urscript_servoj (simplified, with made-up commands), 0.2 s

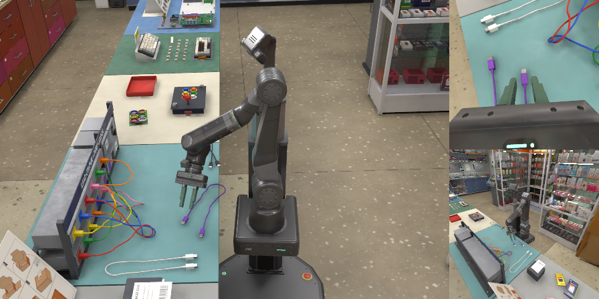R joints 85 6 114 49 56 -98, 184 -299 58, 65 -16 -74, -24 -97 0, 28. Torso joints 315. Base. Camera 1596 -13 1228, -83 -8 -54, -8 100 -3
servoj([1.4821, 0.1011, 1.9819, 0.8604, 0.9792, -1.7082])
rq_move(191)
set_torso([0.315])
set_base([0.000, 0.000, 0.0000])

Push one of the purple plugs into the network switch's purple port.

servoj([1.4817, 0.1111, 1.9845, 0.8706, 0.9736, -1.7193])
set_base([0.000, 0.000, -0.0005])
